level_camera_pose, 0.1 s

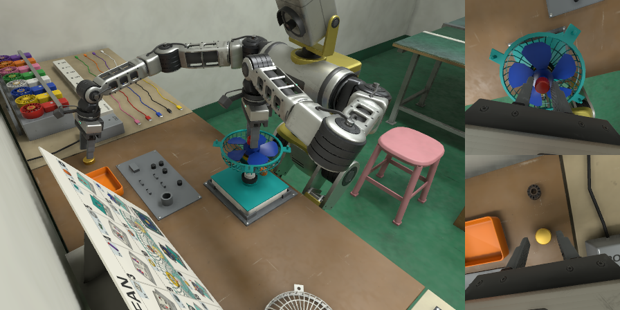R -476 671 869, -23 96 -18, -62 0 78, 54. L 66 520 739, 0 100 0, -18 0 98, 35. Base. Camera 718, 1 62 79, 100 -2 0
R381668467477596482438500578054 L516630435500600500482500598035 B500500500

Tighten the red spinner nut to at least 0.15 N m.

L517630435500600500438500579035
